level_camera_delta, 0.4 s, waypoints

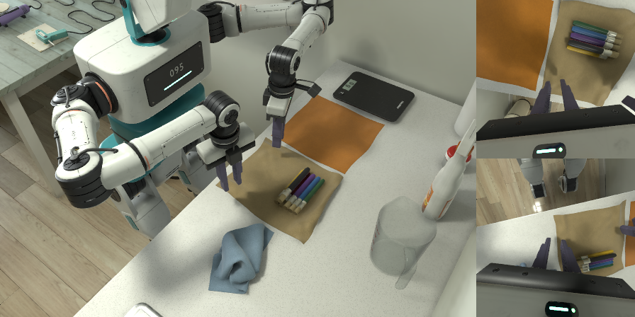R -40 851 700, 4 100 6, 85 -6 52, 26. L 89 863 863, -1 100 -2, -28 -2 -96, 26. Base. Camera 1837, -2 74 68, 100 3 0

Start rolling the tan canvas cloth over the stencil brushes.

R509481455502528500503 L523490477502472499500 B500500500
